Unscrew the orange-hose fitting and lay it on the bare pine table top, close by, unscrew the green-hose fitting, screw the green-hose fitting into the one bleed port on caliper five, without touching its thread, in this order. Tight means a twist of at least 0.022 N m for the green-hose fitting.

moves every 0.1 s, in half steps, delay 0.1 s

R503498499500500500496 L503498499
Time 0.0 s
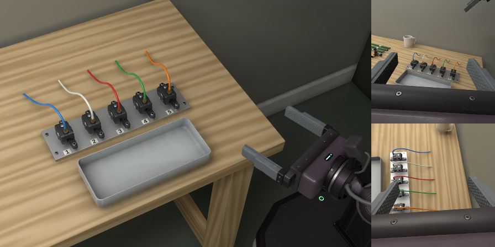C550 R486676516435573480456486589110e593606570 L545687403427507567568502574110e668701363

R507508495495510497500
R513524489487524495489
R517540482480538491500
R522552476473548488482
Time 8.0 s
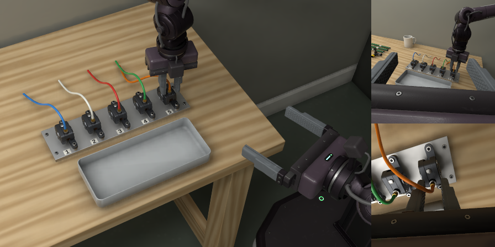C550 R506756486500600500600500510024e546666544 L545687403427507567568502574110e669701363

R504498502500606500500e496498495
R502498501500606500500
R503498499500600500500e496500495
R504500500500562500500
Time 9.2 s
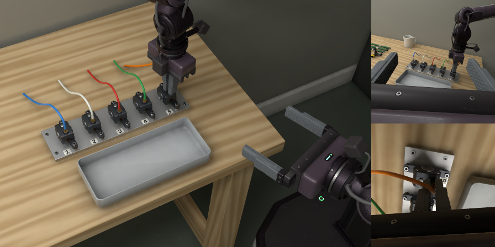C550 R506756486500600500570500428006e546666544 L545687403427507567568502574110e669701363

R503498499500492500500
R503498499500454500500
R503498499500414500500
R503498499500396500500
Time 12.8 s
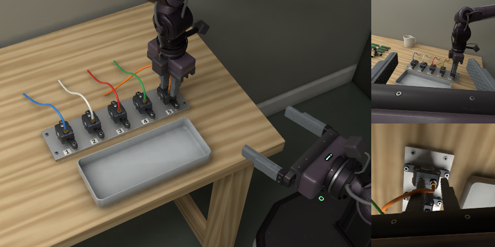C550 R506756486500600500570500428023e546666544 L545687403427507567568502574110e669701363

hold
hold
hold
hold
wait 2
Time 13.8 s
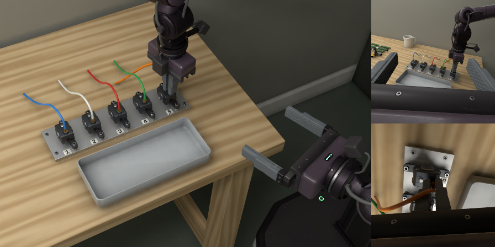C550 R506756486500600500570500428006e546666545 L545687403427507567568502574110e669701363

R504498500502430501500
R504498500502402501500
R504498500501394498500
R504498500501392498500e490488493
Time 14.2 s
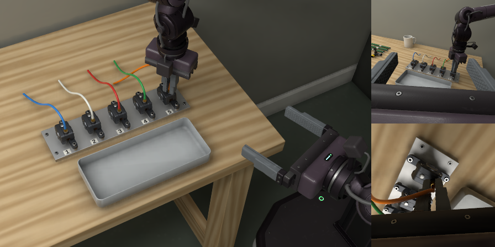C550 R506756486500600500597500476006e545665544 L545687403427507567568502574110e669701363

R504498500500392500500
R504498500500392500500
R504498500502394501500
R504498500500394500500
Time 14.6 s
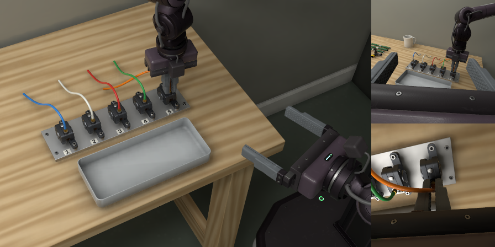C550 R506756486500600500583500556006e544663544 L545687403427507567568502574110e669701363

R504498500500392500500
R504498500500392500500
R504498500500392500500
R504498500500418500517
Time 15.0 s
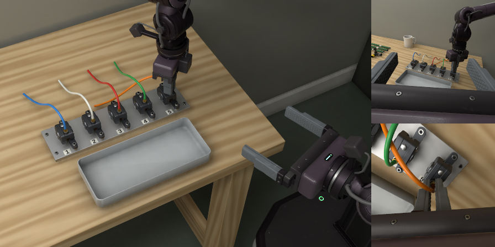C550 R506756486500600500515500599007e544661544 L545687403427507567568502574110e669701363

R504498500500462500500
R504498500500490500500
hold
hold
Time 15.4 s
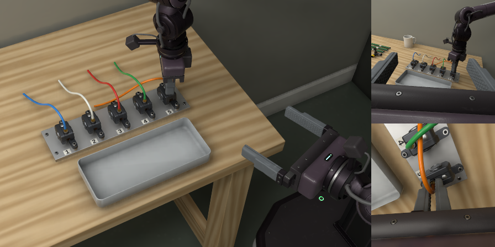C550 R506756486500600500487500599010e543661544 L545687403427507567568502574110e669701363

hold
R502498501
hold
R503498499500526500500
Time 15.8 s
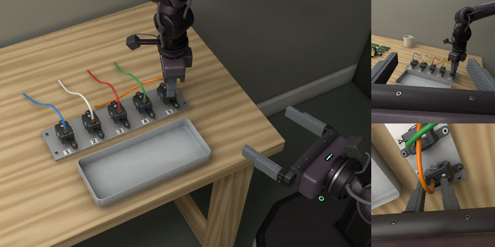C550 R506756486500600500487500599024e544661544 L545687403427507567568502574110e669701363

R503498499500570500500e497502494
R502498501500598500500
R502498501500606500500
R504498500500608500500
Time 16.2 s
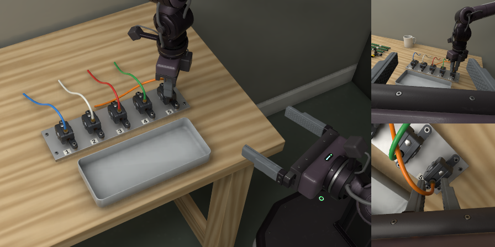C550 R506756486500600500542500591024e544661544 L545687403427507567568502574110e669701363

R503498499500608500500
R503498499500606500500
R502498501500608500500
R502498501500608500500
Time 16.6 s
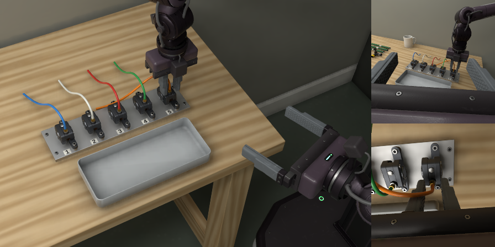C550 R506756486500600500595500530024e545664544 L545687403427507567568502574110e669701363

R503500499500608500500
R503498499500606500500e498506495
R503498499500606500500
R503498499500582500500
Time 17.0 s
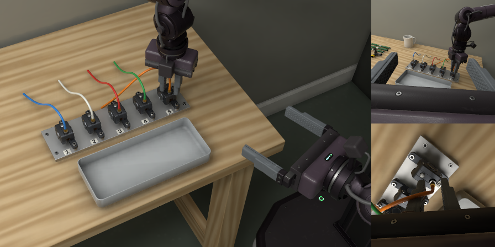C550 R506756486500600500587500450024e545666544 L545687403427507567568502574110e669701363

R502498501500540500500
R502498501
hold
R504498500500498500476
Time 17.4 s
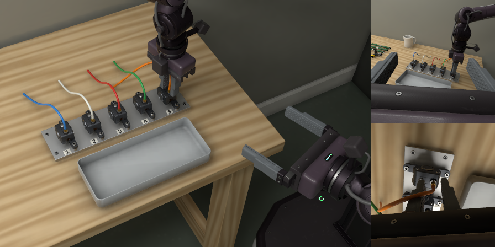C550 R506756486500600500569500428024e546666544 L545687403427507567568502574110e669701363

hold
hold
hold
hold
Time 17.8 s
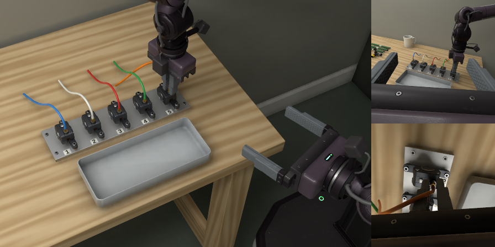C550 R506756486500600500570500428007e546666544 L545687403427507567568502574110e669701363

hold
R503498499500476500500
R503498499500432500500
R503498499500402500500
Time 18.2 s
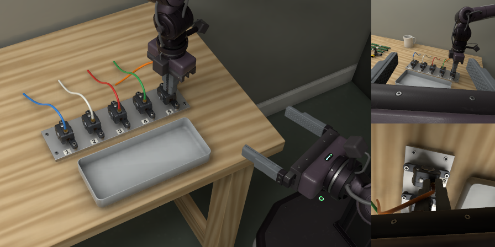C550 R506756486500600500580500440006e545666544 L545687403427507567568502574110e669701363

R503498499500394500500
R503498499500392500500
R503498499500392500500
R504498497500392500500
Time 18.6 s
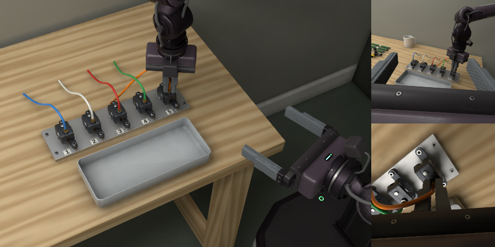C550 R506756486500600500598500517006e545664544 L545687403427507567568502574110e669701363

R505498498500392500500e491486495
R505498498500392500500
R505498498500392500500
R505498498500394500500
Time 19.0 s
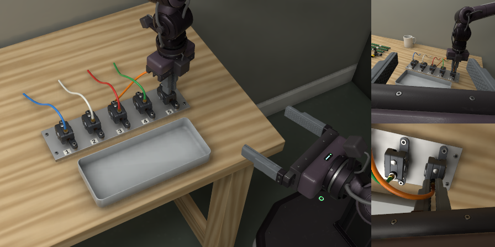C550 R505756486500600500553500585007e544661544 L545687403427507567568502574110e669701363

R506498501500392500500
R506498501500416500517
R506498501501462498500
R506498501501492498500
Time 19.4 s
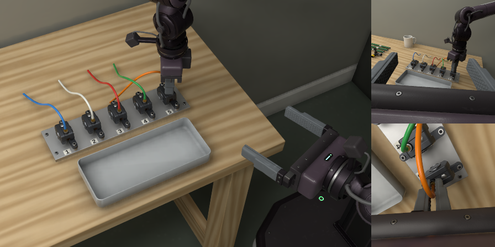C550 R505756486499600500488500599007e543660544 L545687403426507567568502574110e669701363

hold
hold
hold
R501500498500526500500
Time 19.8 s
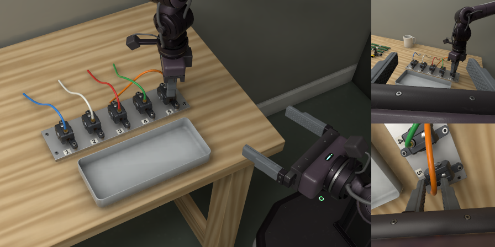C550 R506756486500600500487500599024e543660544 L545687403427507567568502574110e669701363

R503498499499570502500
R502498501499598502500
R502498501500606500500
R503498499500606500500
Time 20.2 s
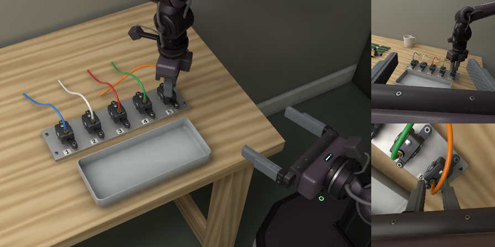C550 R506756486500600500542500591024e544662544 L545687403427507567568502574110e669701363

R503498499500606500500
R503498499500608500500e498504495
R502498501500608500500
R502498501500608500500
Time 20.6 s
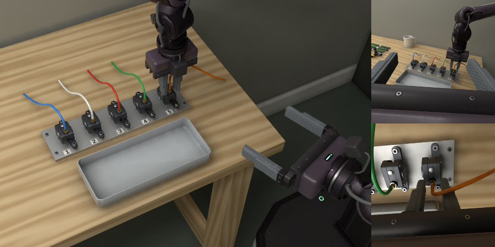C550 R506756486500600500595500530024e545663544 L545687403427507567568502574110e669701363

R504500500500608500500
R503498499500608500500
R503498499500608500500
R502498501500582500500
